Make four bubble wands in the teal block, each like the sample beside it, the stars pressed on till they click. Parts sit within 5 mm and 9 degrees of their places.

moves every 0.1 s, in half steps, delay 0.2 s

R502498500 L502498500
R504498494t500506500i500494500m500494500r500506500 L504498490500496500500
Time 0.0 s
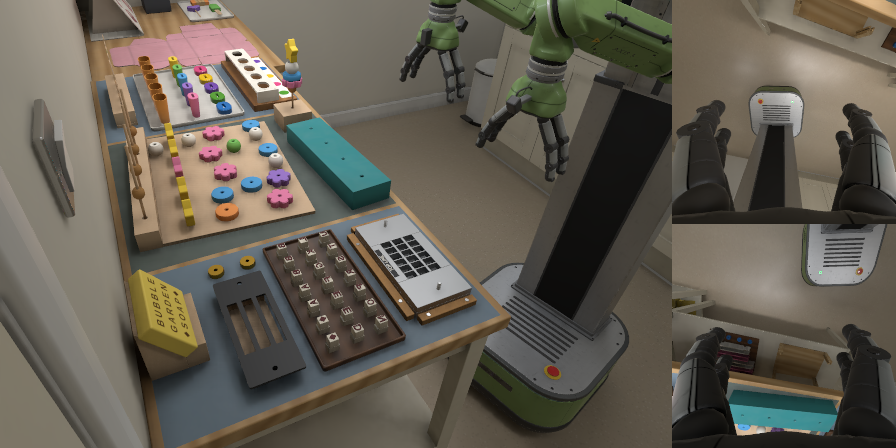C539 R556610522500600500565500424126t518426647i518574647m482574647r482426647e629571519 L585610443500600500435500576126t518574647i518426647m482426647r482574647e661562444

R504496484t500512500i500489500m500489500r500511500 L506498474500492500500
R506494470t500511500i500489500m500489500r500511500 L512498448500486500500
R508490454t500509499i500490499m500490499r500510499 L518496422500478500500
R512488442500500502500t500506500i500489500m500489500r500511500e506494510 L525496404500472500500
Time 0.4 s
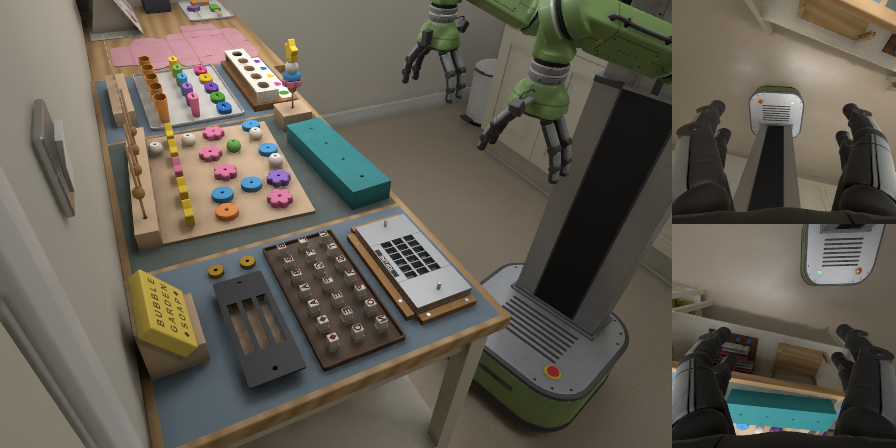C539 R556610519500600500565500424113t518435647i518565647m482565647r482435647e629571519 L586610439500600500432500574126t518574647i518426647m482426647r482574647e661562443

R512488434498498502500t500505500i500489500m500489500r500511500e504490510 L531494396500468500500
R512490432t500505500i500488500m500488500r500512500e498492510 L539494394498466500500
R512490432t500507500i500489500m500489500r500511500e492494508 L547496396498466500500
R510488434498500502500t500508500i500489500m500489500r500511500e488498506 L553496402498468500500
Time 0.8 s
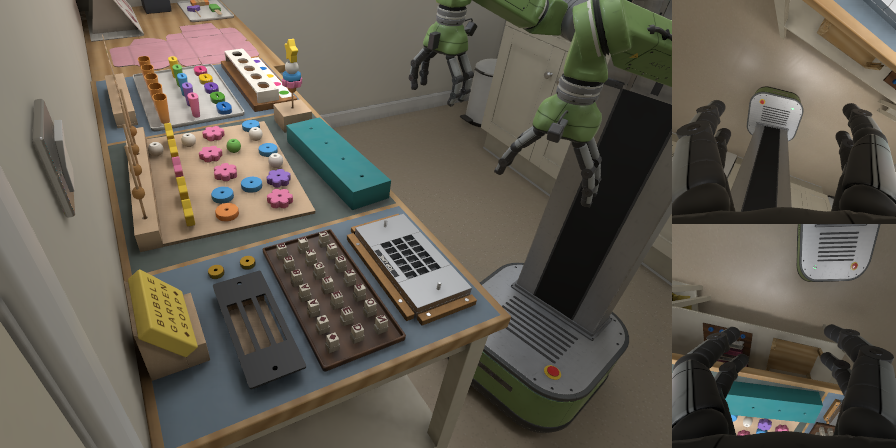C539 R557608507499600500566500425091t518444647i518551647m482551647r482448647e630570521 L591609419500600501418500557126t518574647i518426647m482426647r482574647e663562439

R510486434496500502500t500508500i500490500m500490500r500510500e486502502 L557494406498468500500
R510486434496498502500t500509500i500495500m500495500r500505500e482504500 L563494410498466500500
R510488434496498502500t500509500i500496500m500496500r500504500e482498498 L567494414498466500500
R512488434496500502500t500509500i500498500m500498500r500502500 L573496420498466498500
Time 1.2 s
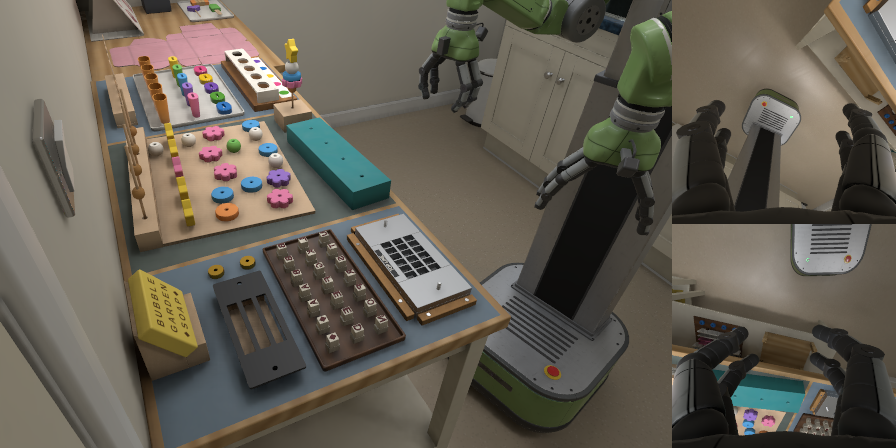C539 R559605492498600499566501425069t518454647i518539647m482539647r482461647e627569522 L602608397500600501407499536126t518574647i518426647m482426647r482574647e667562435

R512488434496500504500t500509499i500482497m500482497r500518497 L578496424498466498500
R510488434496498504500t500502500i500499500m500499500r500501500e482492490 L582494429500466498500
R510488434494498504500e482484488 L586494433500468500500
R510488434i500508501m500508501r500492501e482490484 L590494439498468500500
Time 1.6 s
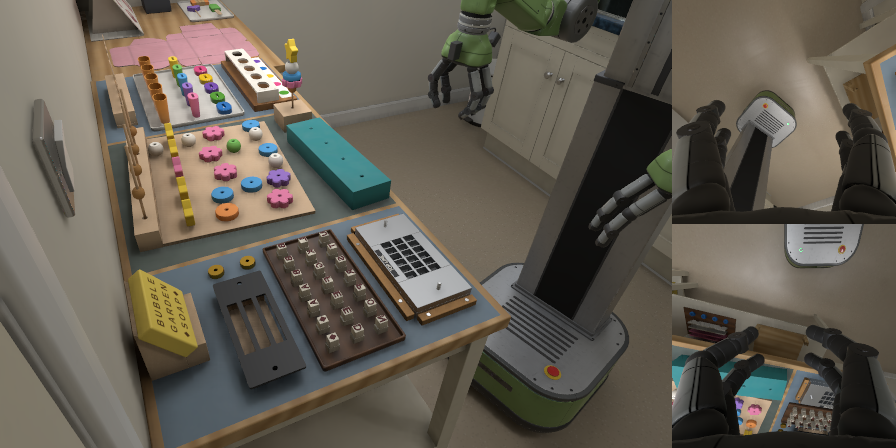C539 R561603477496600497566501425047t518465646i518529646m482529646r482471646e623569521 L618607380500600501401500511126t518574647i518426647m482426647r482574647e671562433

R510488436494500504500 L592496447498466498500
R510486436494500504500 L594496453498466498500
R510488434494498504500 L598496459500466498500
R510488434494498506500 L600494465500468498500
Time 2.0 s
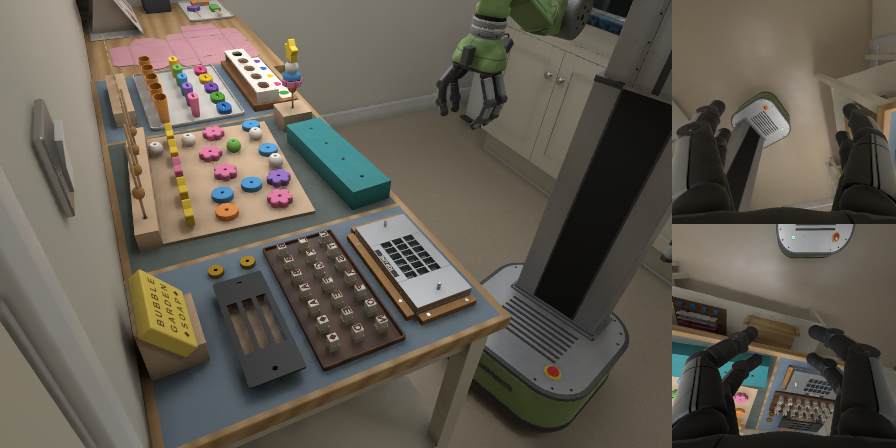C539 R563601463493600494567500425056t518464647i518536647m482536647r482464647e618567518 L637606367499600501401499486126t518574647i518426647m482426647r482574647e676561431

R510488436494500506500 L600494471500468498500
R510488440494500506500 L594494479498470498500
R510490446494498504500 L586496485498472498500
R508492460 L566496492500478498500
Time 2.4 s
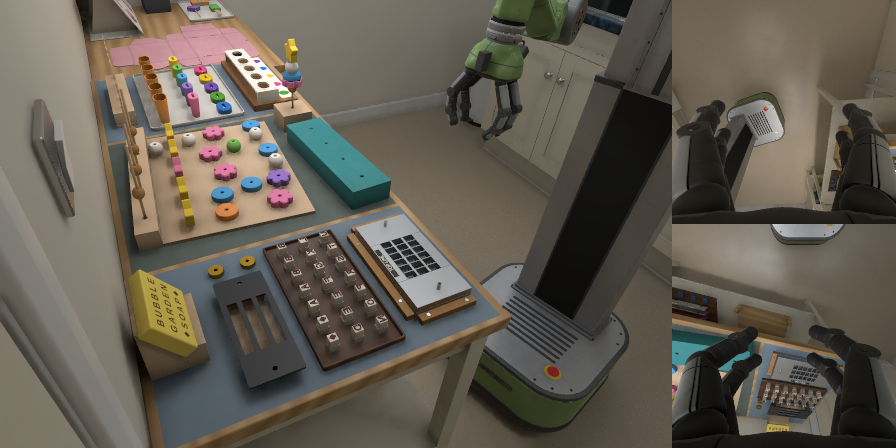C539 R564598449489599491567501426056t518464647i518536647m482536647r482464647e614568511 L658606360499600501407500463126t518574647i518426647m482426647r482574647e680561431

R504494476496500502500 L542496498500486498500
R502496488 L522498502500494498500
hold
hold
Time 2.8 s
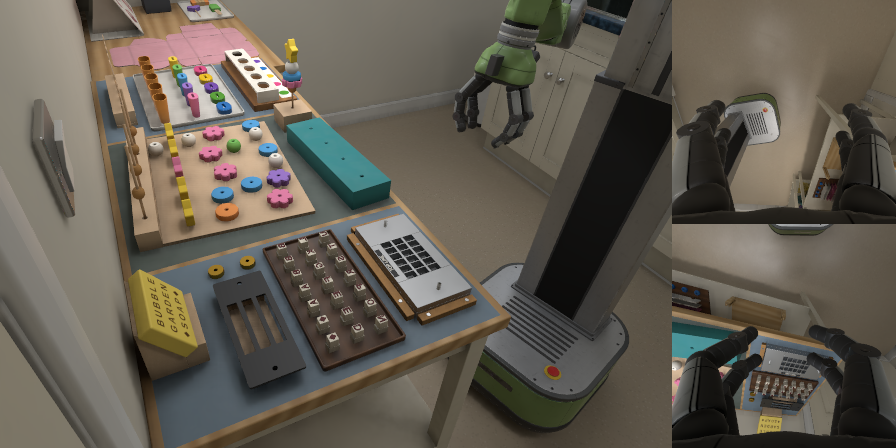C539 R566597440487599489567500426056t518464647i518536647m482536647r482464647e611568506 L670605358500600500413500450126t518574647i518426647m482426647r482574647e682561432

hold
hold
hold
R500498506 L500498502
hold
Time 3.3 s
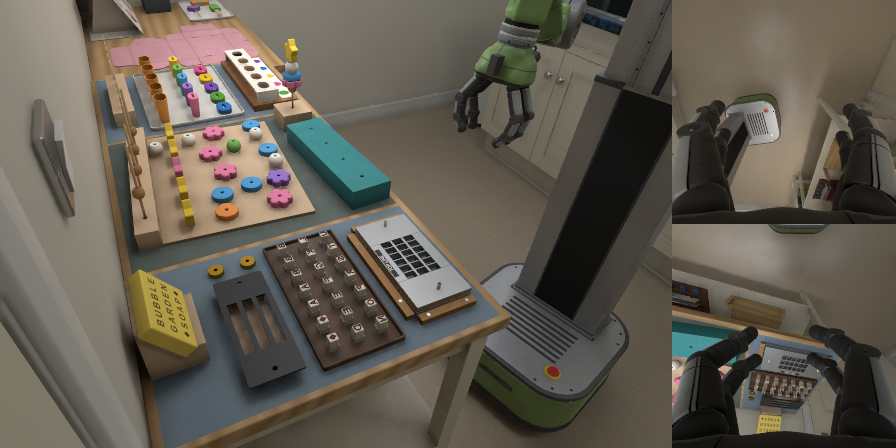C539 R566597440487598488567500426056t518464647i518536647m482536647r482464647e611568506 L670605358500600500413500450126t518574647i518426647m482426647r482574647e682561432

hold
hold
hold
B504498497
B512494493
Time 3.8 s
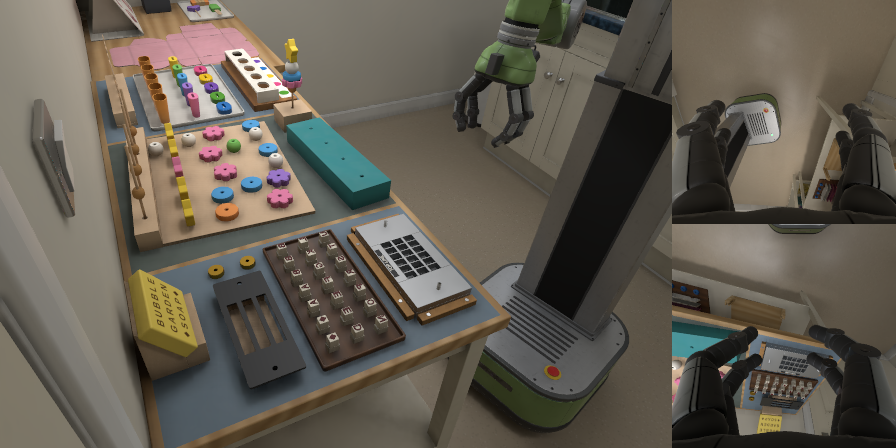C539 R566597441487598488567500426056t518464647i518536647m482536647r482464647e611568506 L670605358500600500413500450126t518574647i518426647m482426647r482574647e682561432

L498498502 B520489489
B527485485
B534482481
B541479477
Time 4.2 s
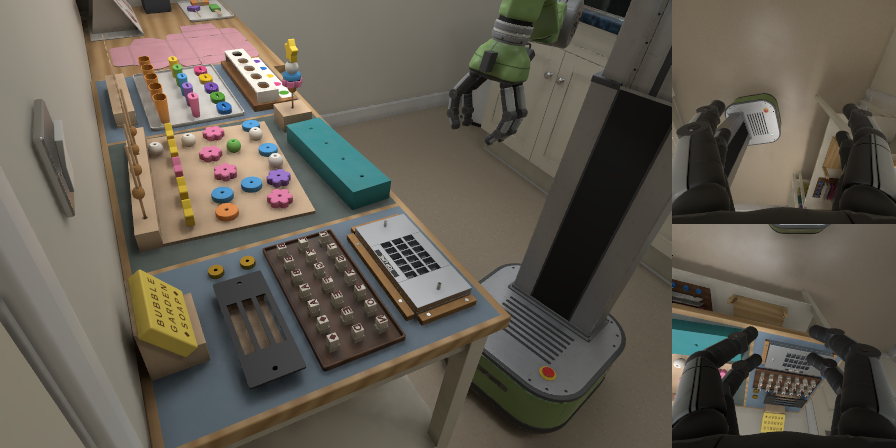C539 R561596441486598488566500425056t518464647i518536647m482536647r482464647e607568506 L665605357499600500412500452126t518574647i518426647m482426647r482574647e676561430

B546475474
B550472471
R500500502 B553471469
B556470467
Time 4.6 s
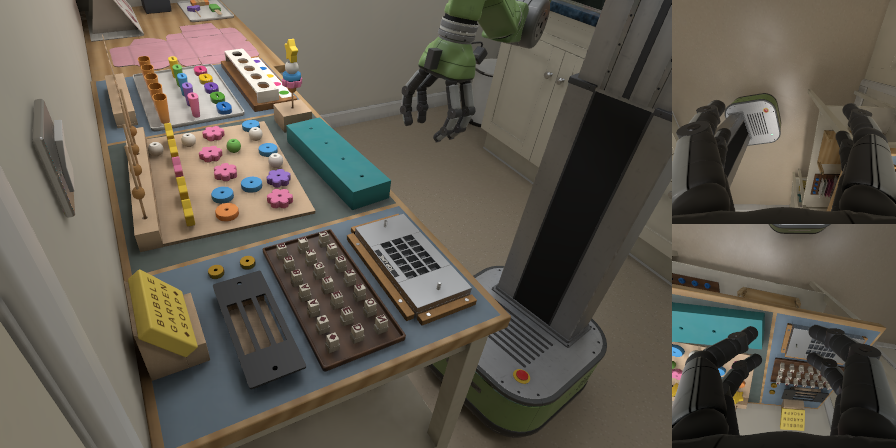C539 R538597445486598489561500421056t518464647i518536647m482536647r482464647e589568506 L636605354500600500409500458126t518574647i518426647m482426647r482574647e654560426

B557469467
B558468467
B557468467
B555470468
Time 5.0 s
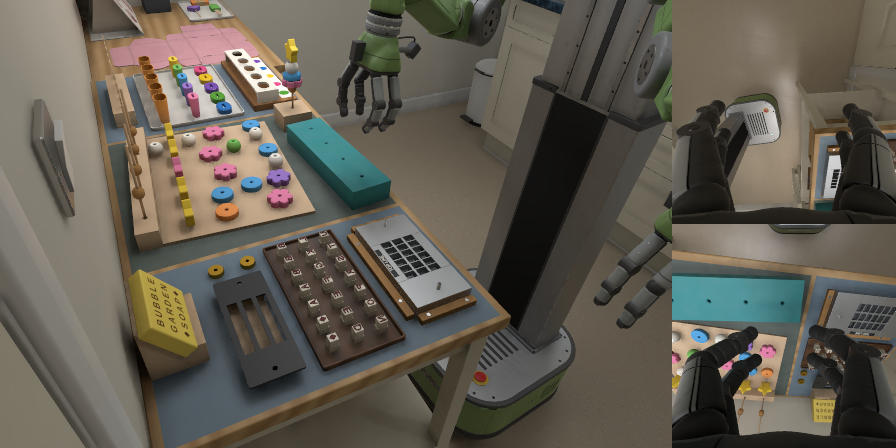C539 R508597452485598491553500415056t518464647i518536647m482536647r482464647e564568509 L596605352500600500406500466126t518574647i518426647m482426647r482574647e621560423

B552472470
B548474472
B543476475
B538480478
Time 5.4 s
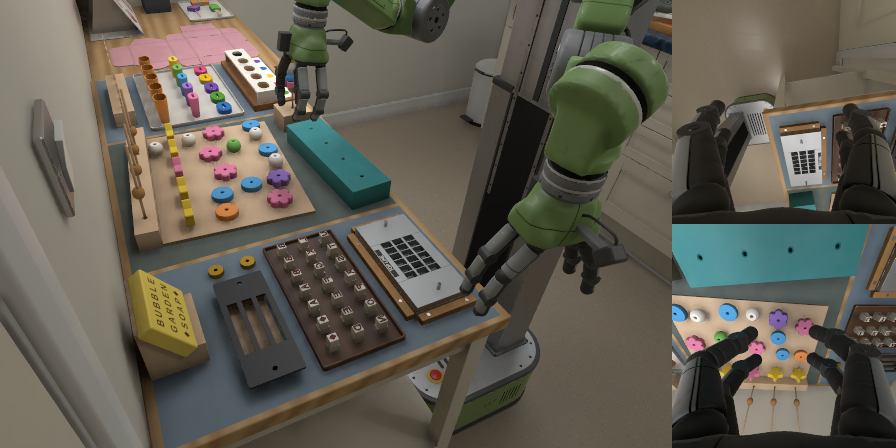C539 R477597462485599492545500411056t518464647i518536647m482536647r482464647e540568513 L556605355501600500403501476126t518574647i518426647m482426647r482574647e588560422

B532483482
B524487486
B517491490
B509496495
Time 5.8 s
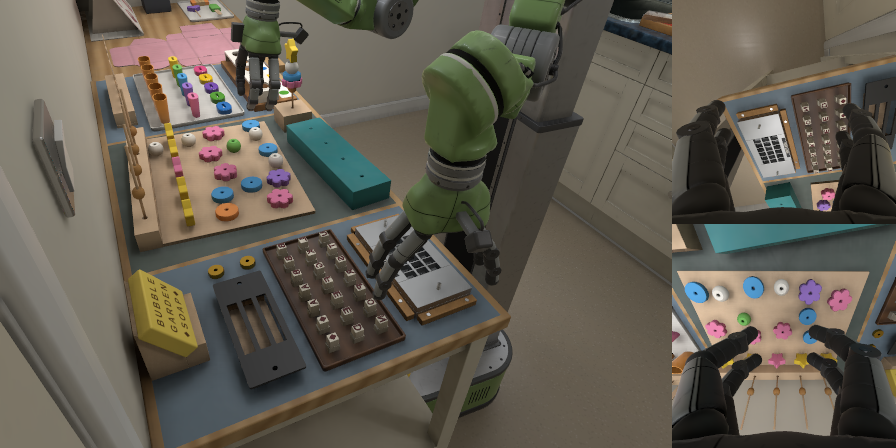C539 R457597472484599493539500408056t518464647i518536647m482536647r482464647e523568518 L528605359501600500402501482126t518574647i518426647m482426647r482574647e565560424

hold
hold
hold
hold
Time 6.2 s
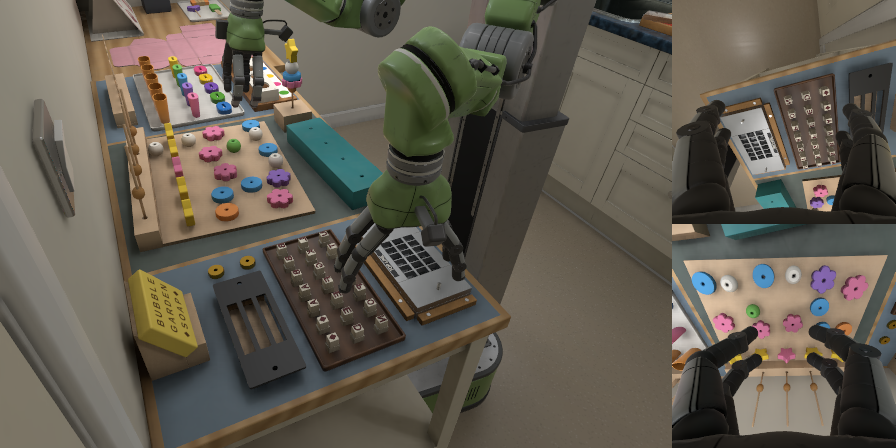C539 R451597474484599493537500407056t518464647i518536647m482536647r482464647e518568520 L521605360501600500401501484126t518574647i518426647m482426647r482574647e558560425

hold
hold
hold
hold
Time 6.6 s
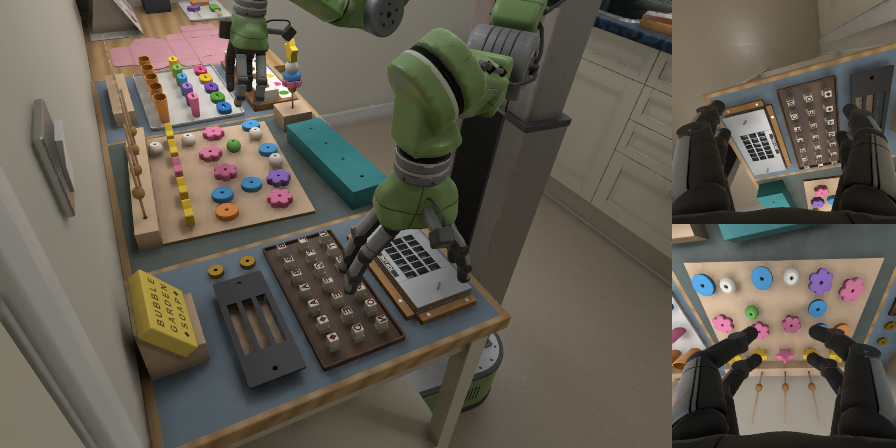C539 R453597474484598494537500407056t518464647i518536647m482536647r482464647e518568519 L522605360500600500401500484126t518574647i518426647m482426647r482574647e558560425

hold
hold
E502501
E519508
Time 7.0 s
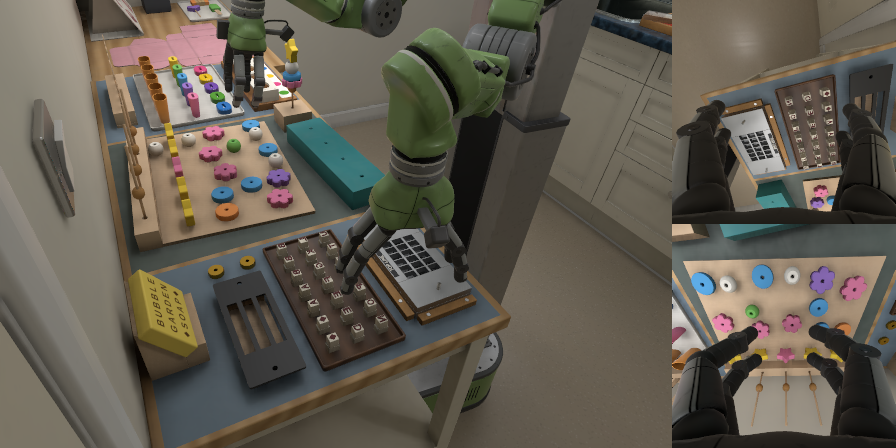C539 R452597474484598494537500407056t518464647i518536647m482536647r482464647e518568519 L521605360500600500401500484126t518574647i518426647m482426647r482574647e558560425

E548519
E579531
E598538
E595537
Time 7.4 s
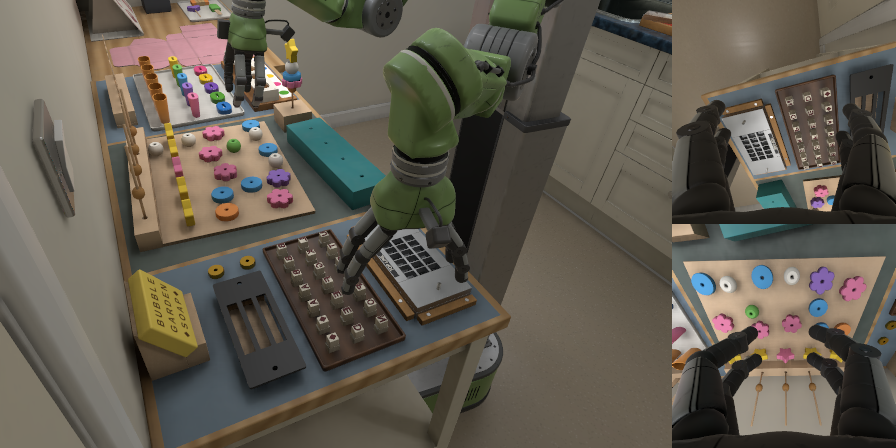C539 R452597474484598494537500407056t518464647i518536647m482536647r482464647e518568519 L521605360500600500401500484126t518574647i518426647m482426647r482574647e558560425

E571528
hold
hold
hold
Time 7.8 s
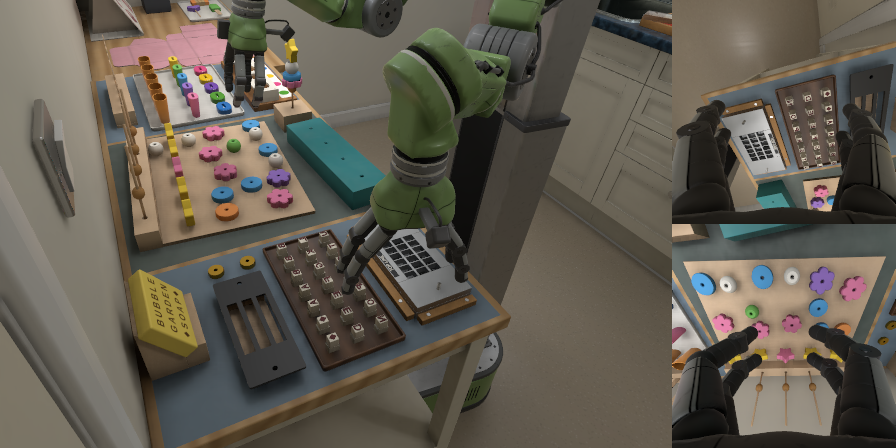C539 R452597474484598494537500407056t518464647i518536647m482536647r482464647e518568519 L521605360500600500401500484126t518574647i518426647m482426647r482574647e558560425

hold
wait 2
R500500502t500501500i500499500m500499500r500501500
R483502504t500506500i500494500m500494500r500506500
R463508505500500502500t500512500i500488500m500488500r500512500
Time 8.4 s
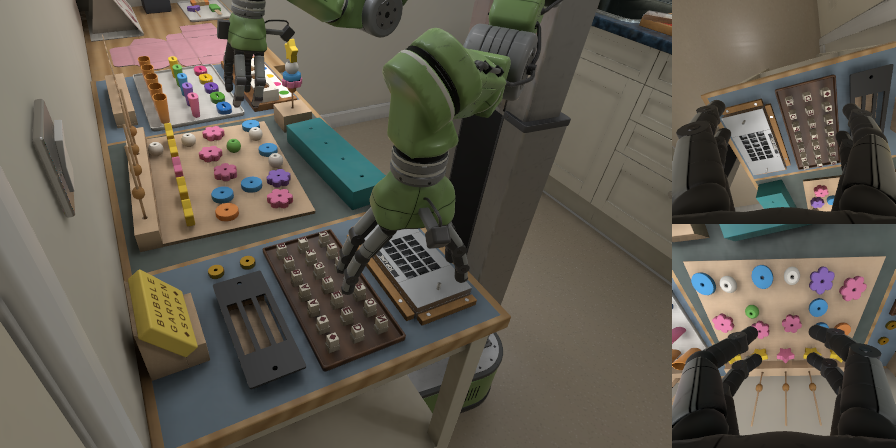C539 R452597474484598494537500407056t518464647i518536647m482536647r482464647e518568519 L521605360500600500401500484126t518574647i518426647m482426647r482574647e558560425

R439518505t500512500i500488500m500488500r500512500
R420526506497500504500t500502500i500498500m500498500r500502500
R408528506497502506500t500512496i500483495m500483495r500517495
R404530508497502506500t500503500i500497500m500497500r500503500
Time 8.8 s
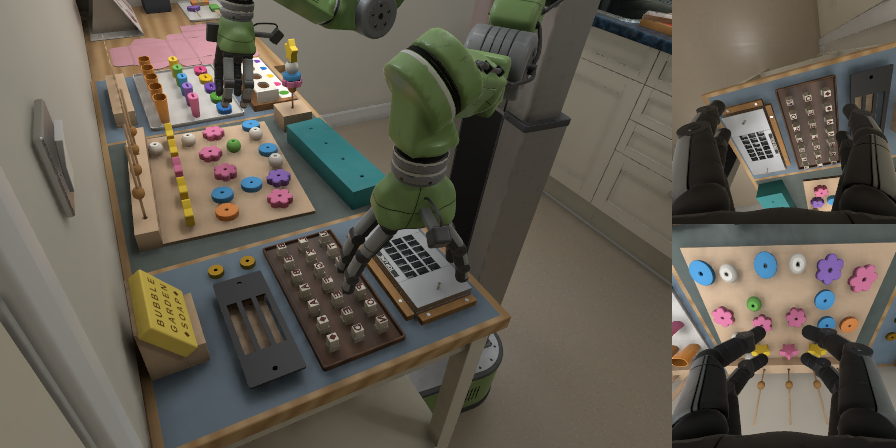C539 R444599474483598494537500407036t518474647i518526647m482526647r482474647e513569517 L521605360500600500401500484126t518574647i518426647m482426647r482574647e558560425

R403530510497500506500t500507498i500490497m500490497r500510497
R405530510497500508500t500519492i500473488m500473488r500527488
R416528508t500502499i500496499m500496499r500504499
R428522505499502506500t500493504i500511505m500511505r500489505
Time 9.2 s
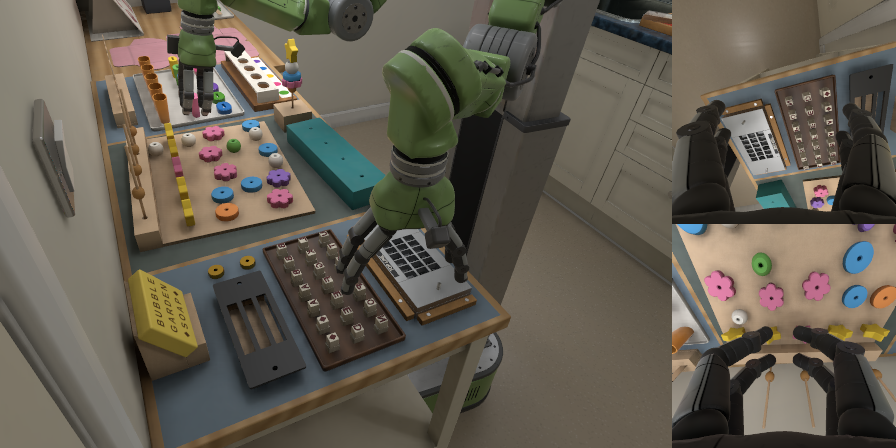C539 R424606475481598492537500407021t518481646i518518645m482518645r482482645e501568514 L521605360500600500401500484126t518574647i518426647m482426647r482574647e558560425

R451516505
R471508504499500504500t500495502i500509503
R488502502
R498500502m500501500r500499500
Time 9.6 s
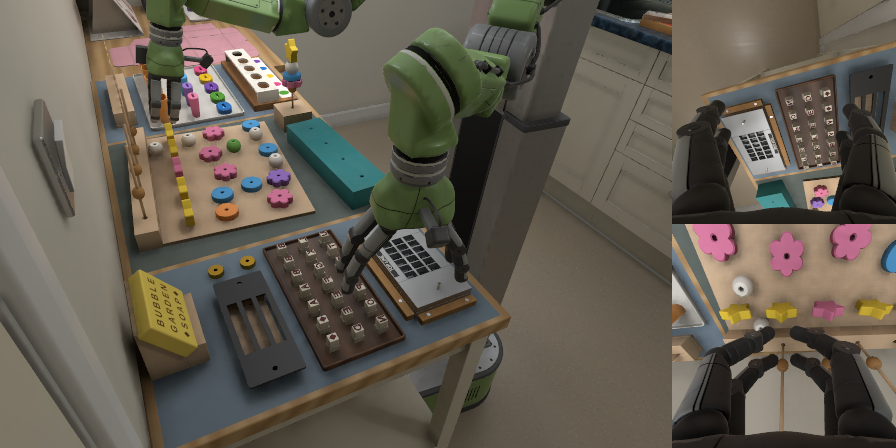C539 R408611476479597492536500407019t518482646i518517646m482517646r482483646e491566512 L521605360500600500401500484126t518574647i518426647m482426647r482574647e558560425

hold
hold
hold
hold
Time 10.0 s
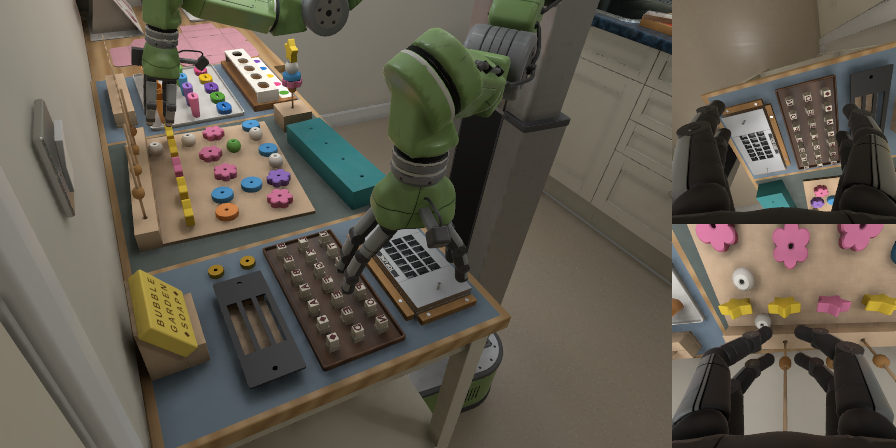C539 R406612477477597492536500407023t518480646i518520647m482520647r482480647e490566512 L521605360500600500401500484126t518574647i518426647m482426647r482574647e558560425

R502500500
R502502500
hold
R502500502
hold
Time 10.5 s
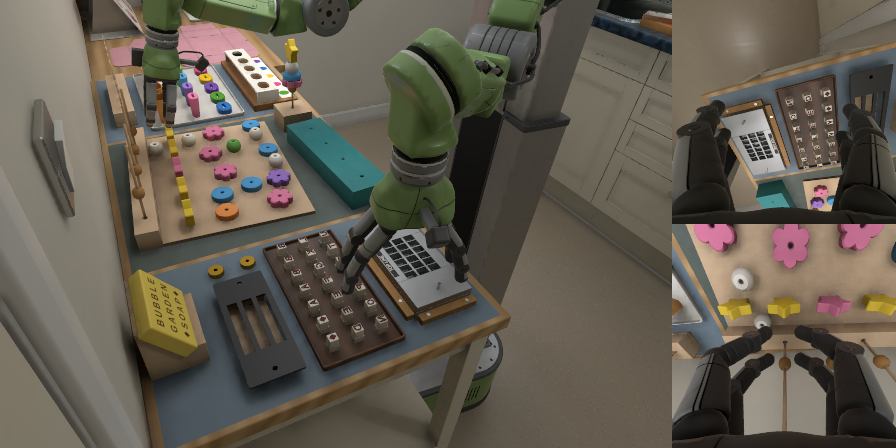C539 R406612476477597492536500407024t518480646i518520647m482520647r482480647e491566512 L521605360500600500401500484126t518574647i518426647m482426647r482574647e558560425

hold
R479502493
R460504486498498500500
R454502485
R463502488
R479500493
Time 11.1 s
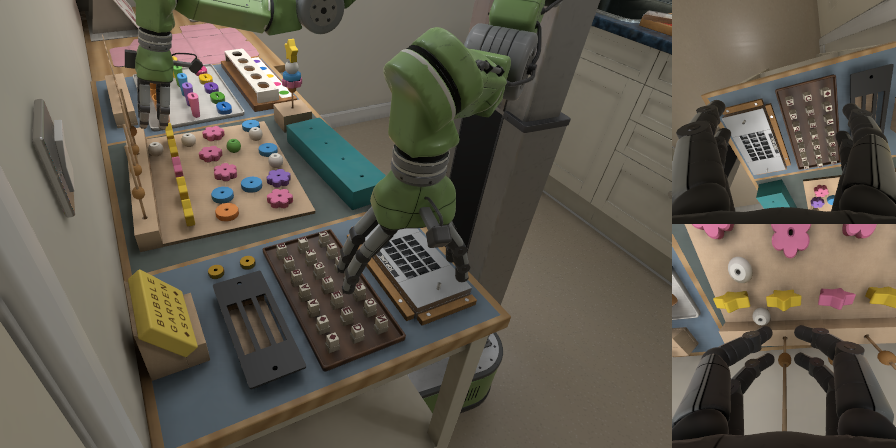C539 R402613475478597491537500407024t518480646i518520647m482520647r482480647e486563510 L521605360500600500401500484126t518574647i518426647m482426647r482574647e558560425

hold
hold
hold
hold
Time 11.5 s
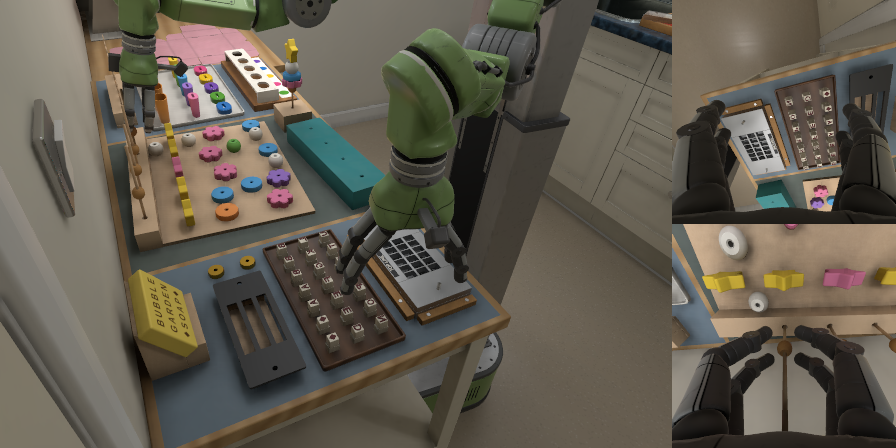C539 R397614473478597491537500407024t518480646i518520647m482520647r482480647e482560508 L521605360500600500401500484126t518574647i518426647m482426647r482574647e558560425

hold
R502502500t500505500i500495500m500495500r500505500
hold
R504502503t500505500i500495500m500495500r500505500
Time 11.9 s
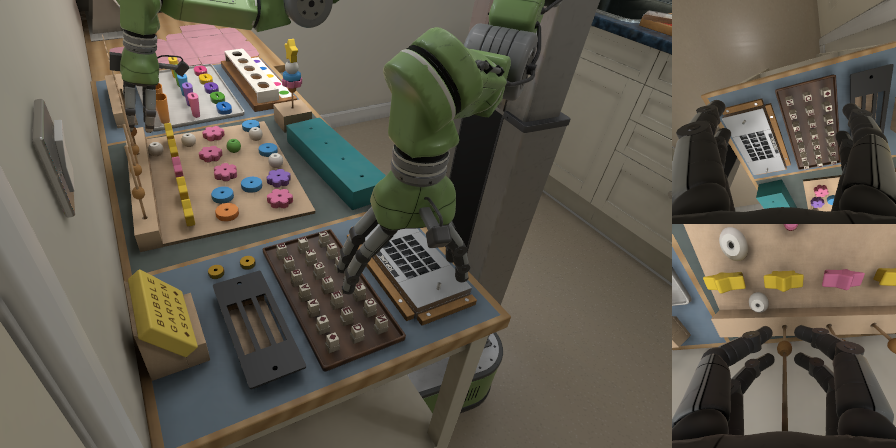C539 R397613473478597491537500407024t518480646i518520647m482520647r482480647e482560508 L521605360500600500401500484126t518574647i518426647m482426647r482574647e558560425

Rt500505500i500495500m500494500r500506500
R502498502t500504500i500495500m500495500r500505500
Rt500505500i500495500m500494500r500506500
Rt500505500i500495500m500494500r500506500
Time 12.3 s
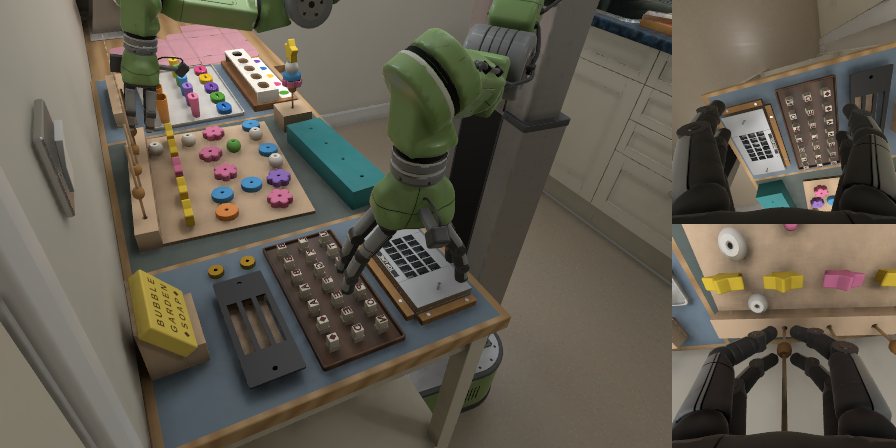C539 R397614473478597491537500407011t518486646i518514647m482514647r482486647e482561508 L521605360500600500401500484126t518574647i518426647m482426647r482574647e558560425

Rt500505500i500495500m500494500r500506500
Rt500505500i500495500m500499499r500501499
Rt500501499i500496498m500494497r500506497
Rt500504498i500492496m500489495r500511495
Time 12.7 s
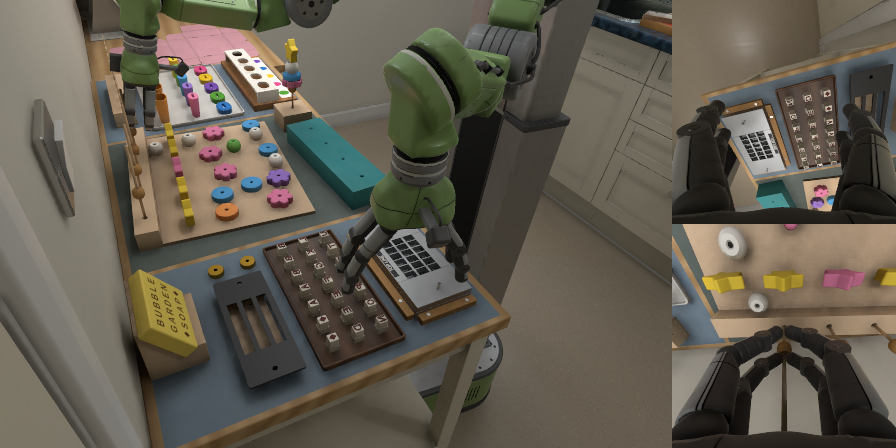C539 R397614473478597491537500407000t518493646i518508647m482510648r482490648e482561508 L521605360500600500401500484126t518574647i518426647m482426647r482574647e558560425

R502498502t500501498i500496497m500493497r500507497
R502488502
R502476502
R502460502i500497499
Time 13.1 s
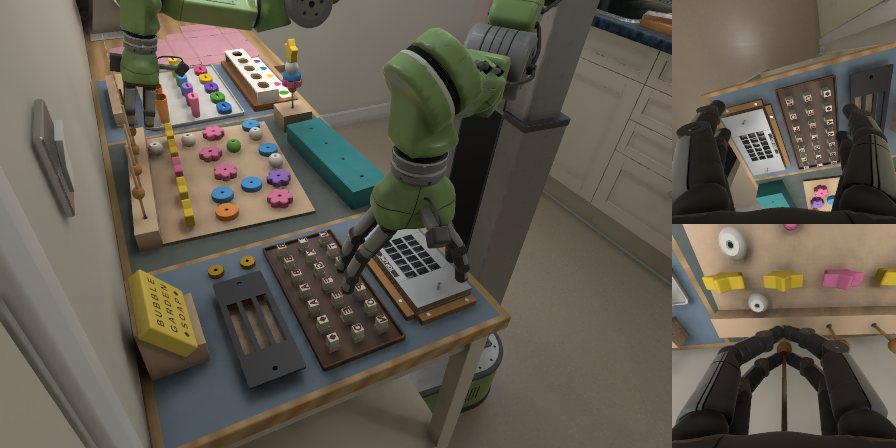C539 R397614473478597491537500407000t518493646i518506646m482509647r482491647e482561508 L521605360500600500401500484126t518574647i518426647m482426647r482574647e558560425

R502454502
R502454500
R502464500
R502480500
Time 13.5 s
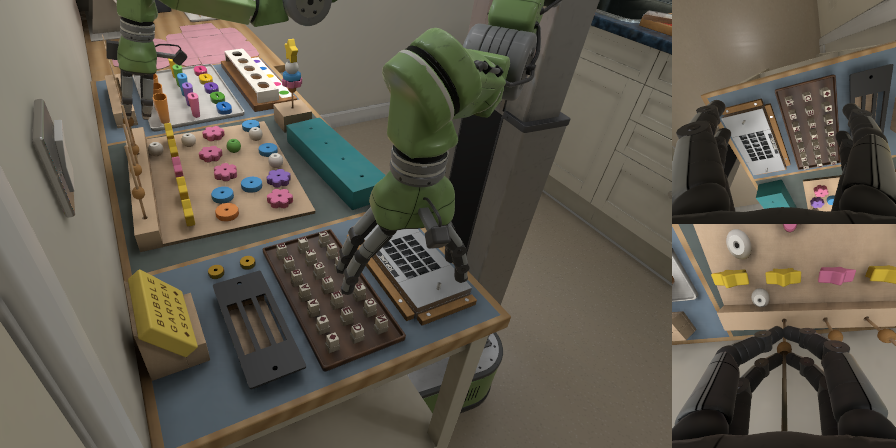C539 R397607473478597490537499407000t518493646i518506646m482509647r482491647e481559508 L521605360500600500401500484126t518574647i518426647m482426647r482574647e558560425

R502492502
hold
hold
hold
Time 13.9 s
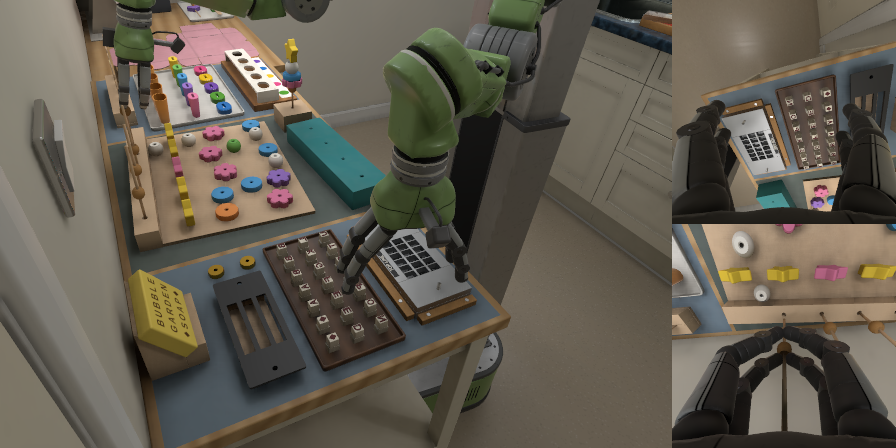C539 R397602473478597491537500407000t518493646i518506646m482509647r482491647e481558508 L521605360500600500401500484126t518574647i518426647m482426647r482574647e558560425

R521490507500510500500
R545480513500520500500
R568472518500530500500
R582468522500536500500
R590466524500540500500
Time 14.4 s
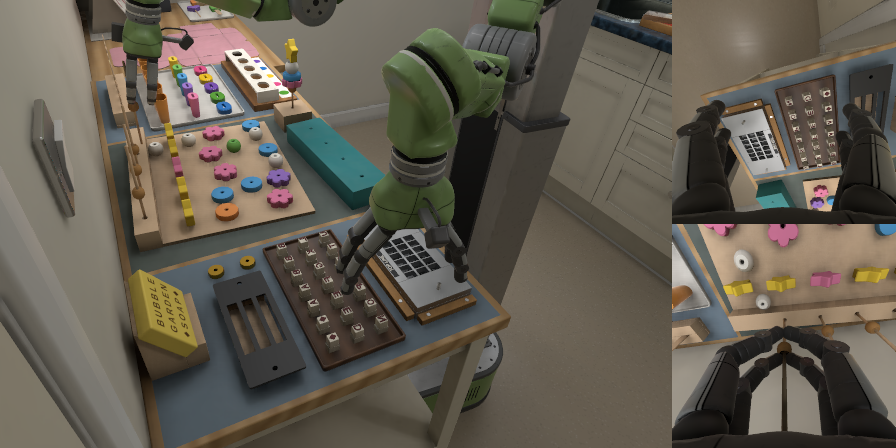C539 R403599474477597493528500404000t518493646i518506646m482509647r482491647e484560509 L521605360500600500401500484126t518574647i518426647m482426647r482574647e558560425

R589464524500540498500
R589464524500540498500
R589466524500540498500
R589466524500542498500e558484519
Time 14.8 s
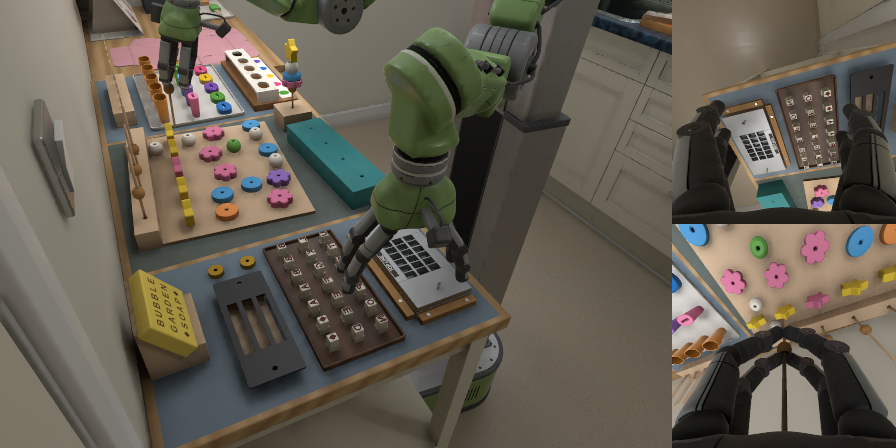C539 R421592479475597499500499400000t518493646i518506646m482509647r482491647e497564512 L521605360500600500401500484126t518574647i518426647m482426647r482574647e558560425

R588468523500540498500e561468523
R590476524500540498500e565464528
R589488526500542498500e566468532
R589506526502542498500e565476536
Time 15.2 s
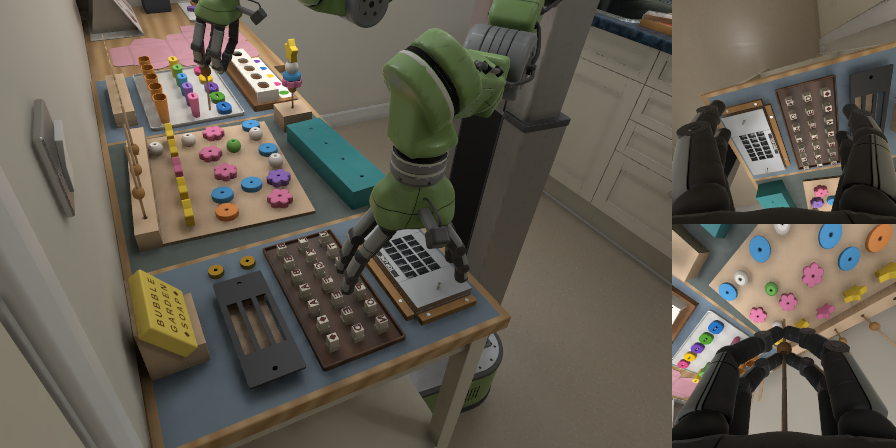C539 R440585484476597506471499404000t518493646i518506646m482509647r482491647e510562516 L521605360500600500401500484126t518574647i518426647m482426647r482574647e558560425

R590522524502540498500e565482540
R588532523500540498500e564486546
R587534525500540498500e558492547
R587536525500540498500e552500546
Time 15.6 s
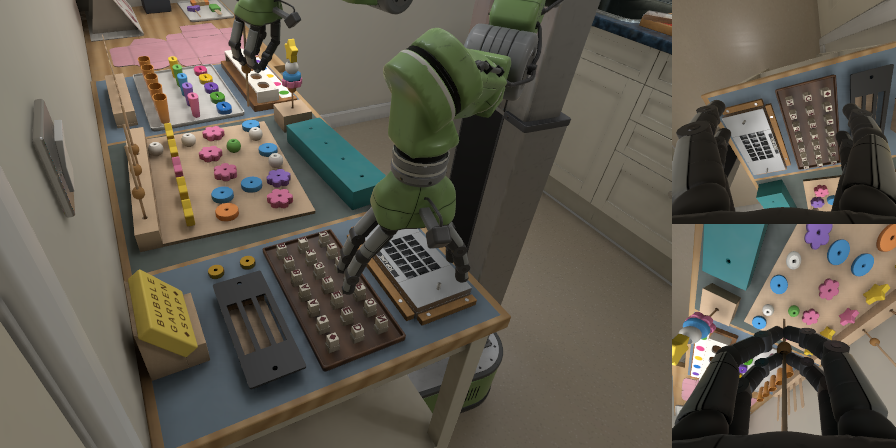C539 R459587489479597513444499417000t518493646i518506646m482509647r482491647e525558524 L521605360500600500401500484126t518574647i518426647m482426647r482574647e558560425

R587538525500540498500
R584536523500538498500
R576532521500536498500
R556524517500526500500
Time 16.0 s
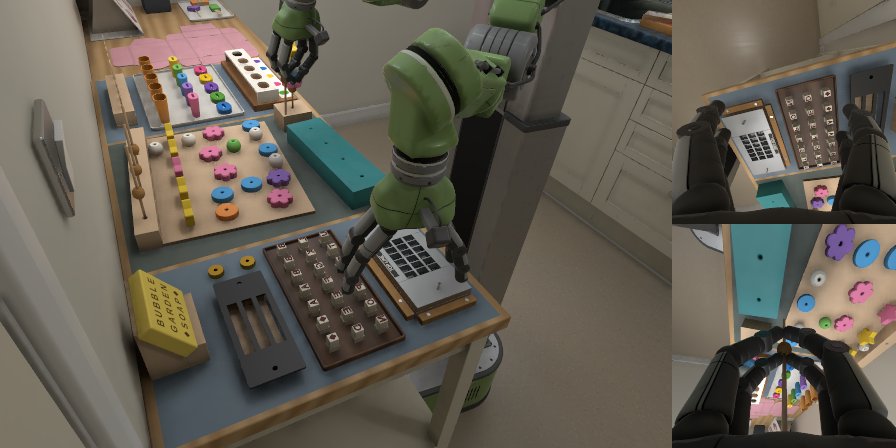C539 R477595494484597519422499437000t518493646i518506646m482509647r482491647e536558534 L521605360500600500401500484126t518574647i518426647m482426647r482574647e558561425

R535516511500516500500
R518508505500508498500
hold
R502500500
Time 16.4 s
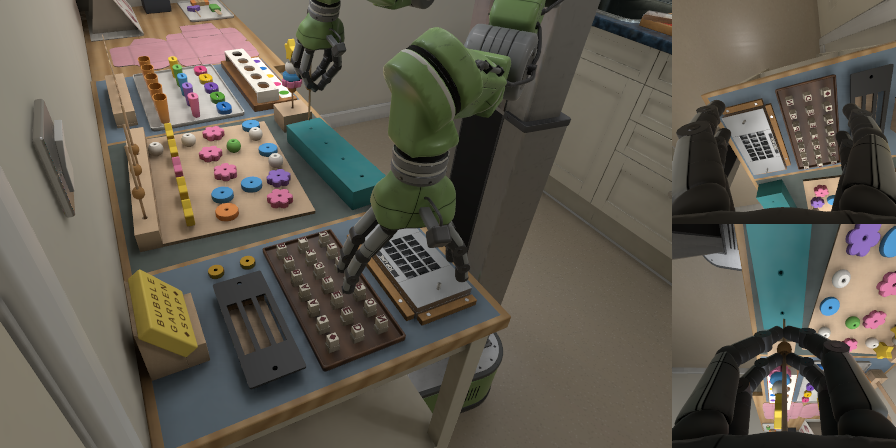C539 R487599497487597521413499451000t518493646i518506646m482509647r482491647e541560542 L521605360500600500401500484126t518574647i518426647m482426647r482574647e558561425

hold
R502500502498500500500
R499506504496500499500
R497512506494500497500
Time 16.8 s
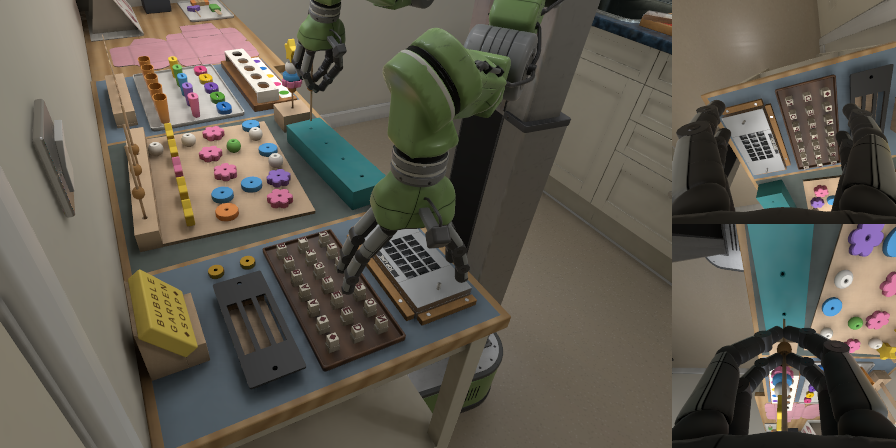C539 R488600497488597521412500452000t518493646i518506646m482509647r482491647e541559542 L521605360500600500401500484126t518574647i518426647m482426647r482574647e558561425

R497516506494500497500
R499516504494500497500
R499518504
R499516504496500499500
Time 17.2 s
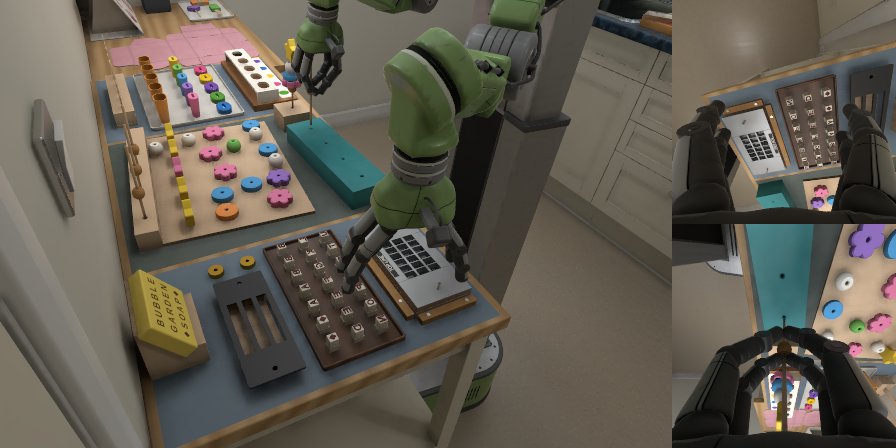C539 R487602498490598517412499452000t518493646i518506646m482509647r482491647e542562542 L521605360500600500401500484126t518574647i518426647m482426647r482574647e558561425

R499512504491500495500
R499506504481500489500
R499504504478500487500
R499502504477500489500
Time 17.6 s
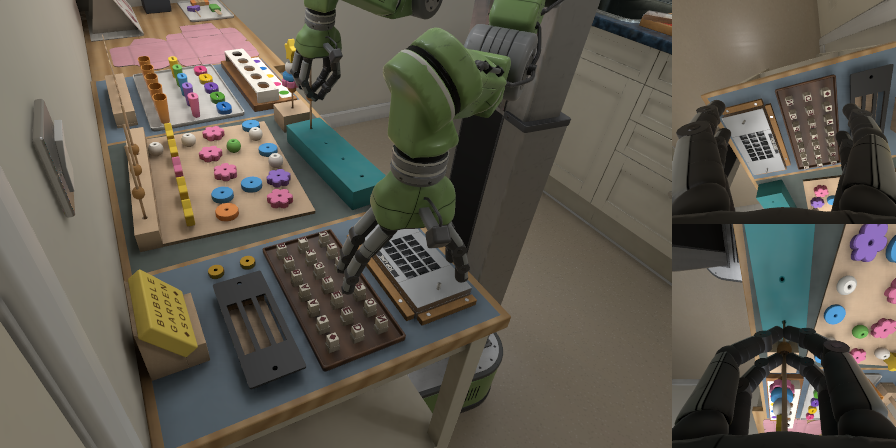C539 R487606498493599512412500452000t518493646i518506646m482509647r482491647e544565542 L521605360500600500401500484126t518574647i518426647m482426647r482574647e558561425

R502506502487500492500
R502510502
hold
Rm500493498
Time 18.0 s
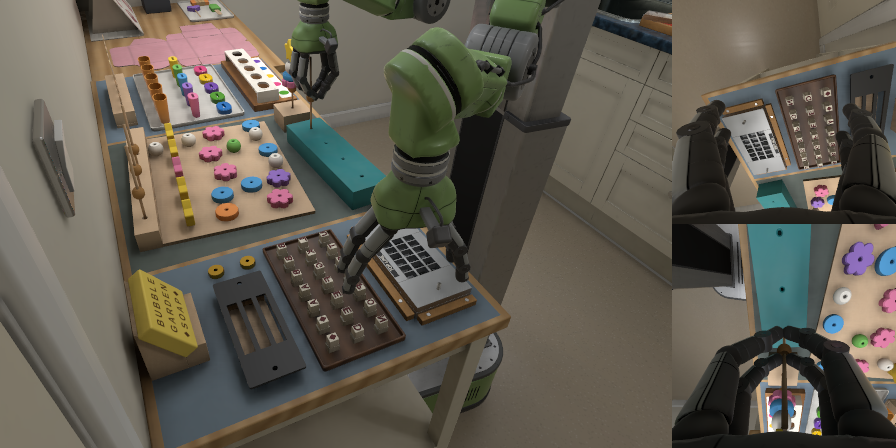C539 R487606498499600500412499452000t518493646i518506646m482509647r482491647e547567540 L521605360500600500401500484126t518574647i518426647m482426647r482574647e558561425

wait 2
R502504502t500501500i500498499m500494498r500506498
R502500502t500498500i500502500m500498499r500502499
R500498502t500494501i500507501m500503500r500497500
R499500506t500493501i500508501m500505500r500495500
R494506515m500505500r500495500
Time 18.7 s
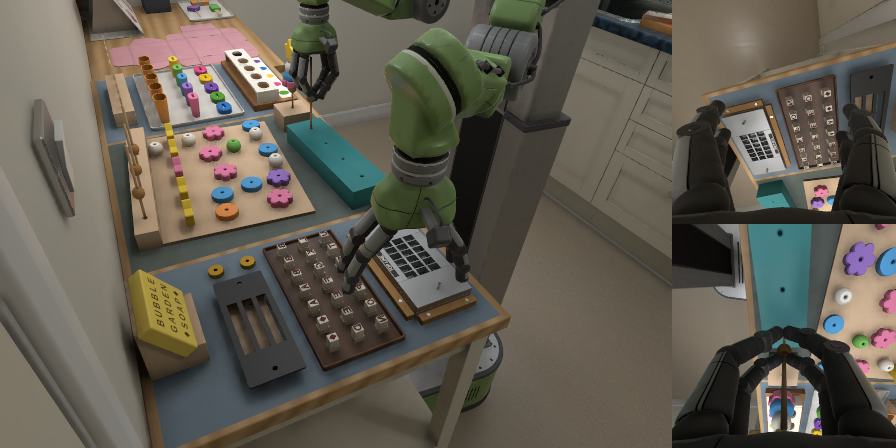C539 R487606498500600500412500452000t518492646i518507646m482509647r482490647e547567540 L521605360500600500401500484126t518574647i518426647m482426647r482574647e558561425

R491516521t500498500
R491526517r500499500
R496536512
R499542506
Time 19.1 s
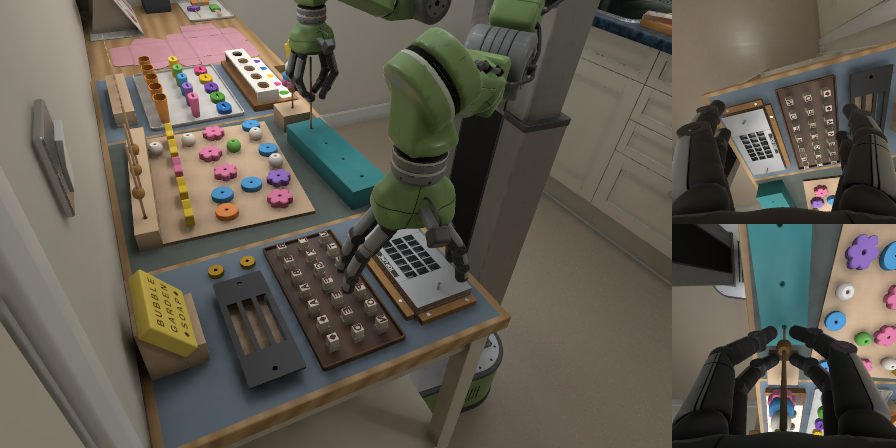C539 R485607500500600500412500452013t518485647i518514647m482514646r482486647e548567539 L521605360500600500401500484126t518574647i518426647m482426647r482574647e558561425

R500546502
R505558505
R503556505
R501544504
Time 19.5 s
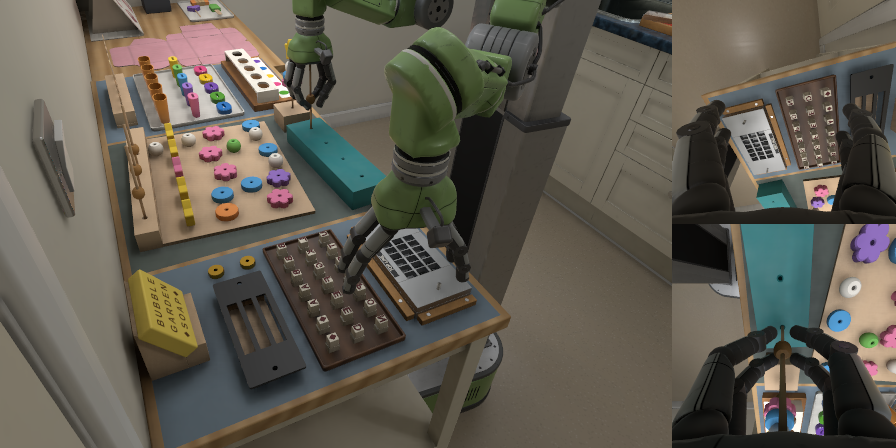C539 R485613501499600499412499452013t518486647i518515647m482514646r482485647e549570539 L522605360500600500401500484126t518574647i518426647m482426647r482574647e558561425

hold
hold
hold
R503500505t500494500i500506500m500506500r500494500
